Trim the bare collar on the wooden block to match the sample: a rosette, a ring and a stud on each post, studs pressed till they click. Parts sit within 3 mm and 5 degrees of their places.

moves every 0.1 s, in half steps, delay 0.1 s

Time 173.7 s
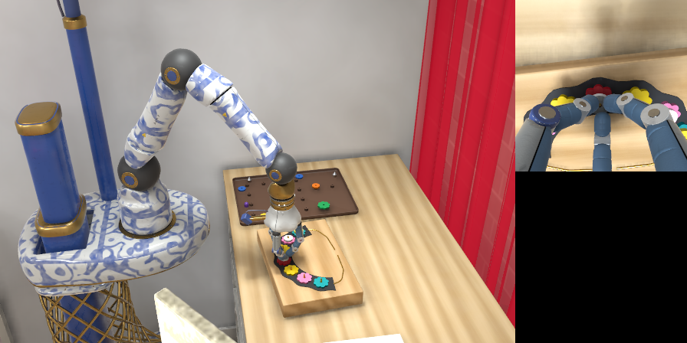C532 R509745544500600500542500591009t500488647i511505647m489508648e453628570

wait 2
Rt500508496i492496495m509492494
Rt500501498i498499498m503496497
Rt500494499i504503499m496500498
Rt500492499i506505500m494502499
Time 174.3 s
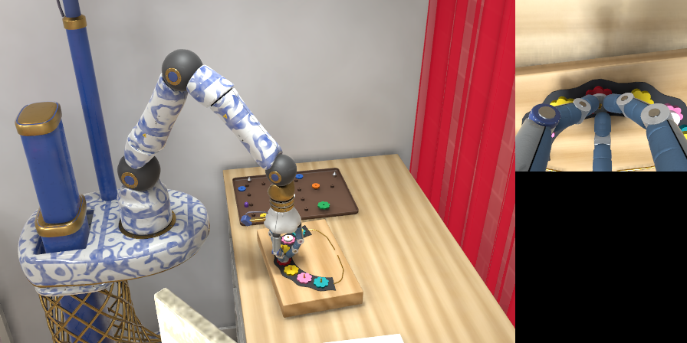C532 R509746544500600500542500591009t500488647i511505647m489508647e454629570

Rt500492500i507505501m493503500
Rm496502501
Rt500499500i502501500
hold
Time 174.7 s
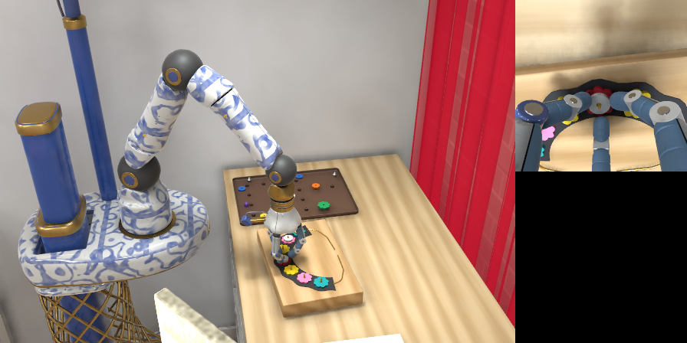C532 R509746544500600500542500591024t500480646i517510647m483510646e454629570

R500490500
R500476500
R496472515
R488478541
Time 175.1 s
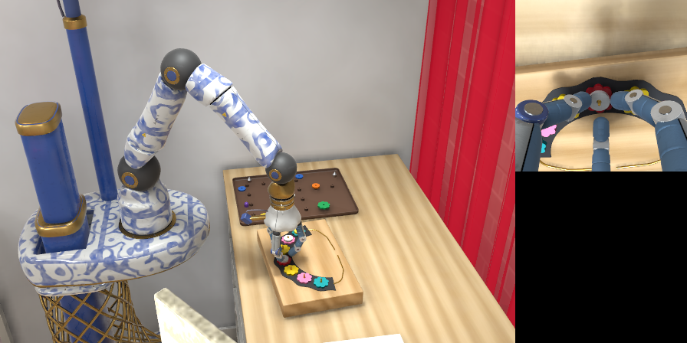C532 R509744544500600500542500591024t500480646i517510646m483510647e453628570

R478486567
R473494590
R469500600
R469502605
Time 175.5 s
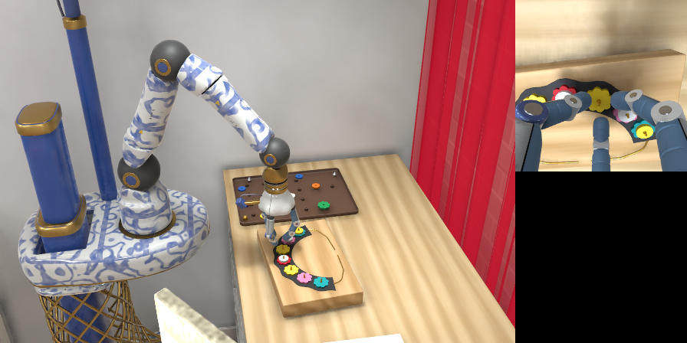C532 R505741557500600500542500591024t500480646i517510646m483510647e446624576

R467504606
R467506606
R469506605
R470508607
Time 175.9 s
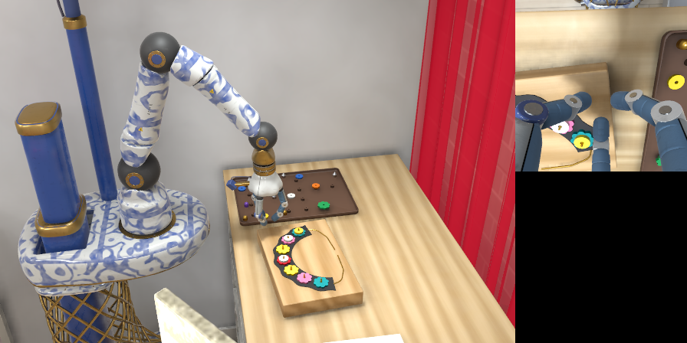C532 R497742583501600499542500591024t500480646i517510646m483510647e439622584

R467510606
R467510606
R469510605
R470514607
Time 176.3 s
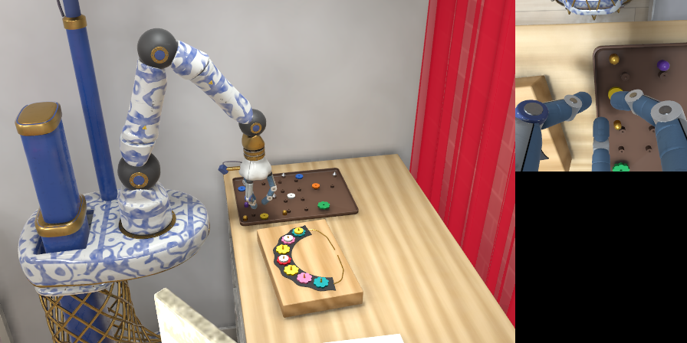C532 R491744607501600499542501591024t500480646i517510646m483510647e438622590

R470516607
R467516606
R469516600503500501500
R473516590
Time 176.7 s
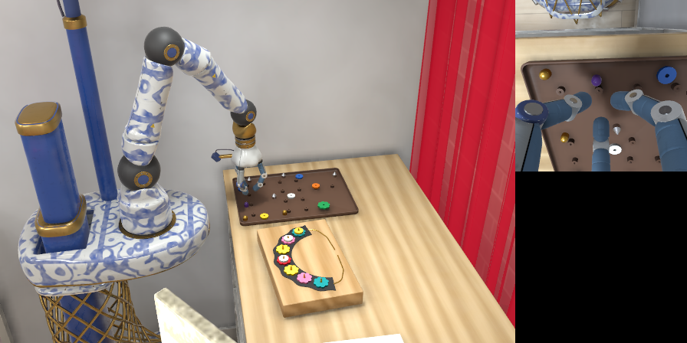C532 R485747627501600499542501591024t500480646i517510646m483510647e441623596

R480516575
R483514559503500501500
R489510538
hold
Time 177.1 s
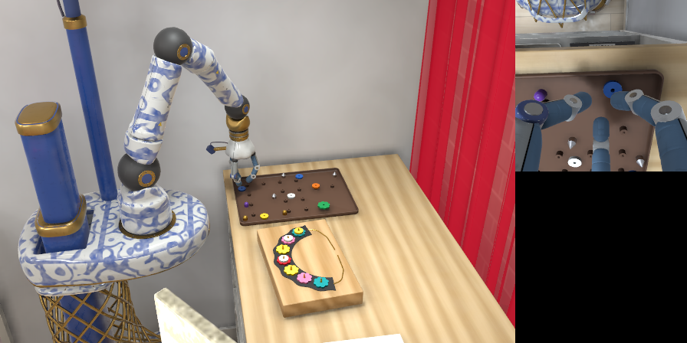C532 R481750644500600499543501591024t500480646i517510646m483510647e445626604

R499500503
hold
hold
R501514502
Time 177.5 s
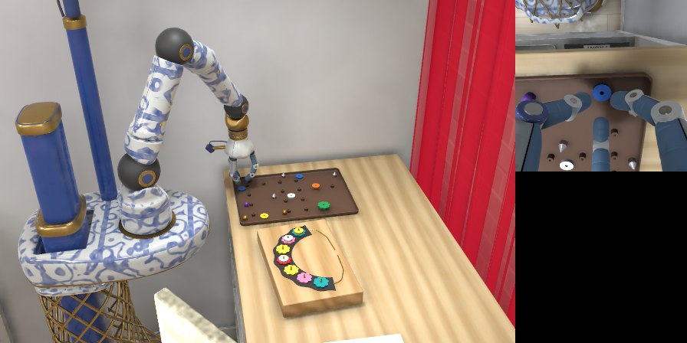C532 R480751646500600500542500591024t500480646i517510646m483510647e445627605

R501530502
R501532502
R500524500
R499516498
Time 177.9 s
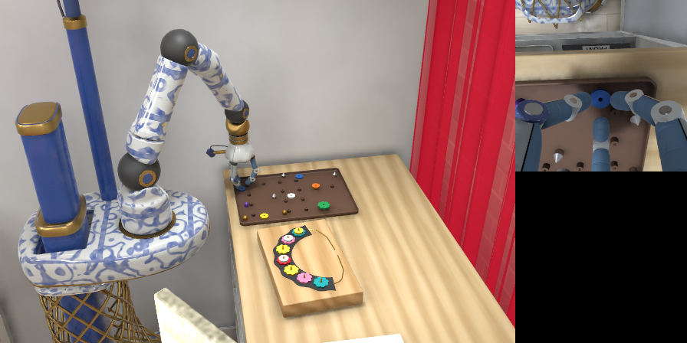C532 R480756646500600500542500591024t500480646i517510646m483510647e449629608

R500510500
hold
hold
hold
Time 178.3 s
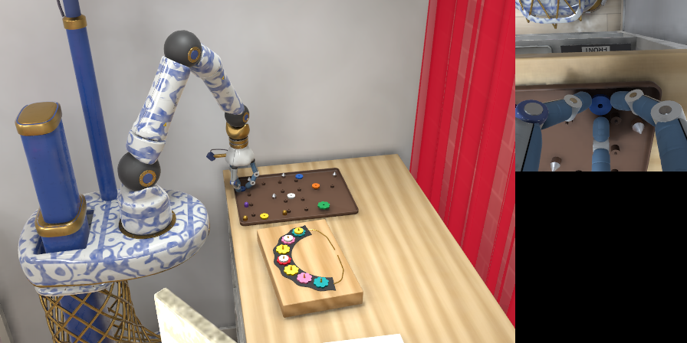C532 R480758646500600500542500591024t500480646i517510646m483510647e450630609

Rt500504500i496498500m504497500
hold
Rt500504500i496498500m505497500
Rt500504500i496497500m505498500
Rt500504500i496497500m505498500
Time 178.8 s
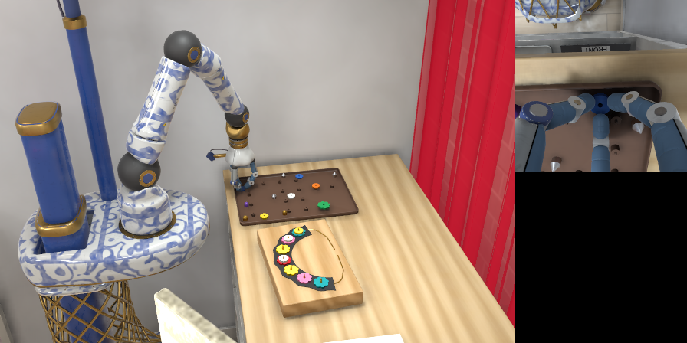C532 R480758646500600500542500591014t500485646i513508647m487507647e450630609

Rt500504500i496497500m505497500
Rt500504501i495497500m505497500
Rt500500501i499500499m506497499
Rt500502499i496499498m504498498
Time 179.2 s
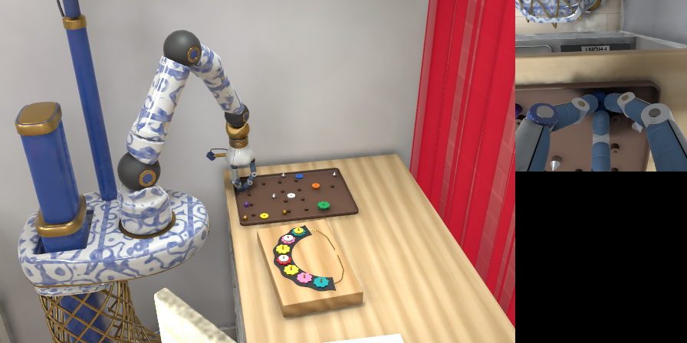C532 R480758646500600500542500591009t500487647i512506648m490506648e450630609

Rt500505497i492496496m508495495
Rt500508496i489494494m510494493
Rt500508496
R499498498i489494494
R499488498
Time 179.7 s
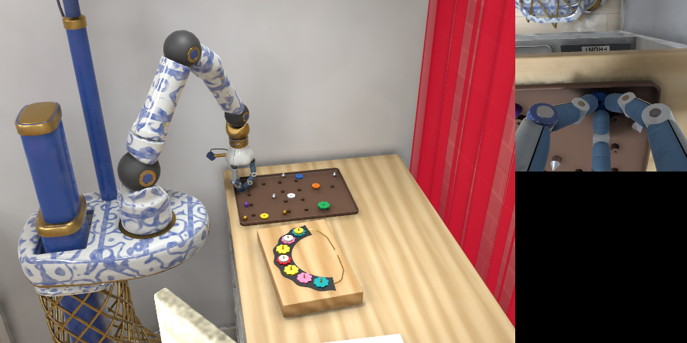C532 R480758646500600500542500591009t500487647i512506647m490506647e449630609

R502478495
R505472487
R511470471
R516466449
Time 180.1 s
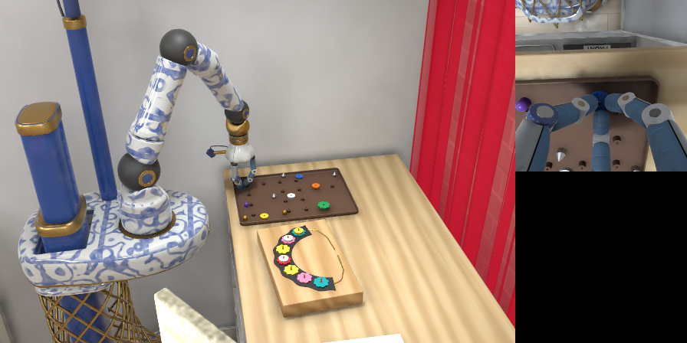C532 R481753644500600500542500591009t500487647i512506647m490506647e446627604

R523464430
R526464413
R530466404
R531470402
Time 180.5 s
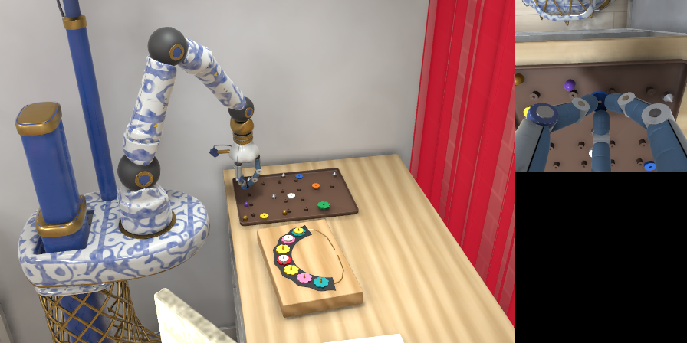C532 R486745627500600501542499591009t500487647i512506647m490506647e439622594

R531474402
R531476400
R532480397497500499500
R533484396
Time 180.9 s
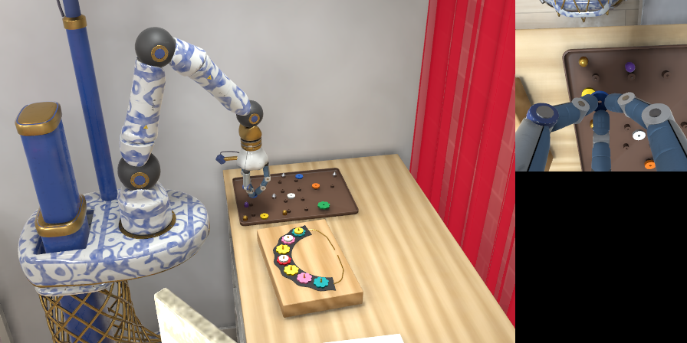C532 R492740606500600501542499591009t500487647i512506647m490506647e435621587

R534486398
R532488397
R532492397
R533494396
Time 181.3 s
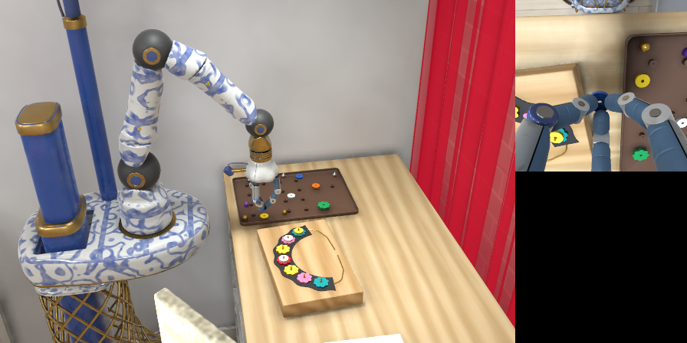C532 R498737583500600501542499591009t500487647i512506647m490506647e437621582

R533494396
R533496396
R532498397
R532498397
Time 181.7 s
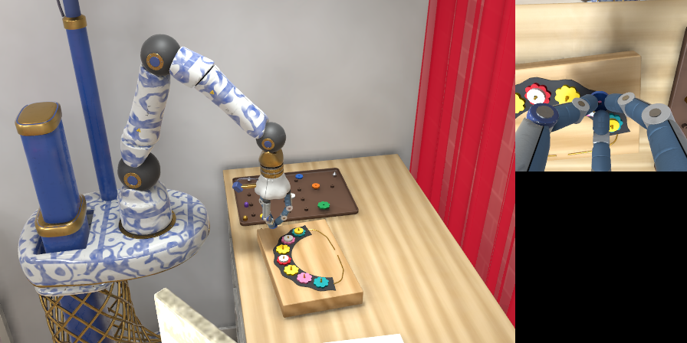C532 R505736560500600501542499591009t500487647i512506647m490506647e444623576

R530498404
R528500412497500499500
R524500427
R520500442
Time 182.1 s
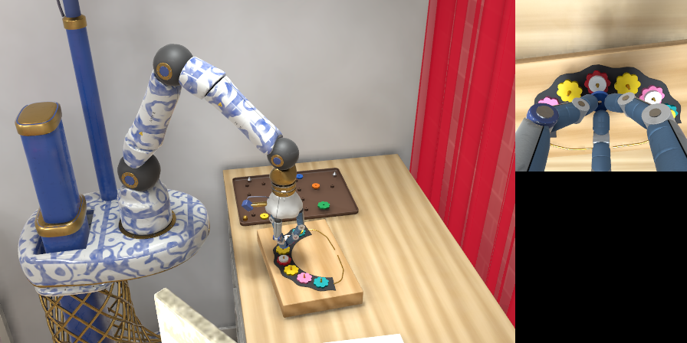C532 R511735540500600501542499591009t500487647i512506647m490506647e451627569

R511500462
R505500482
hold
hold
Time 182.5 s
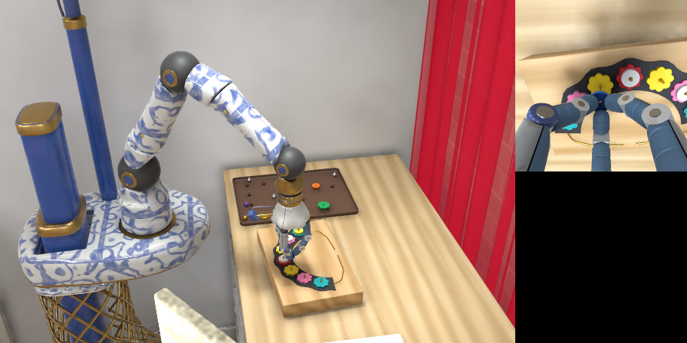C532 R513735533500600500542500591009t500487647i512506647m490506647e453629567

hold
R503518503
R504534505
R503534503
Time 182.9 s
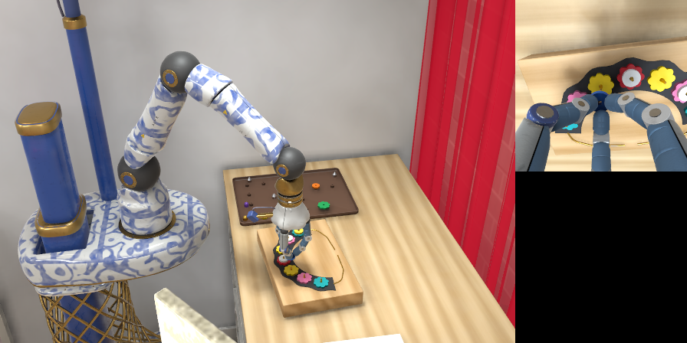C532 R513738533500600500542500591009t500487647i512506647m490506647e455630567

R501526502
R500520500
R500516500
R500516500e512506503
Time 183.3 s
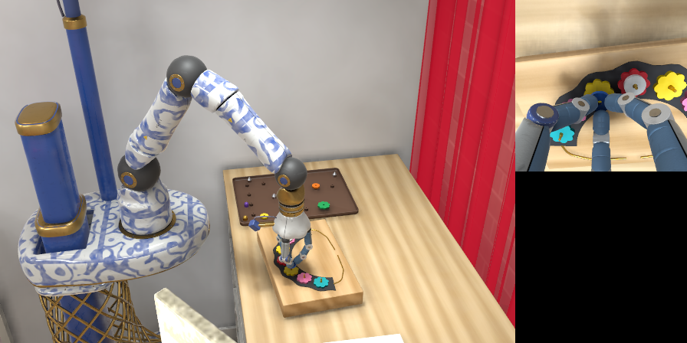C532 R514744534500600500542500591009t500487647i512506647m490506647e458631566

R500516500
R500510500
hold
R501502502
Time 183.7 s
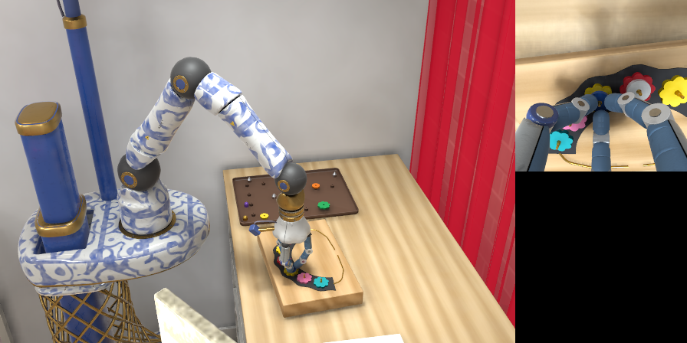C532 R513746534500600500542500591009t500487647i512506647m490506647e459632566

hold
R500500500
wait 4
Rt500505497i492496495m507496495
Rt500499499i499500498m500500498
Rt500494499i504503499m494504499
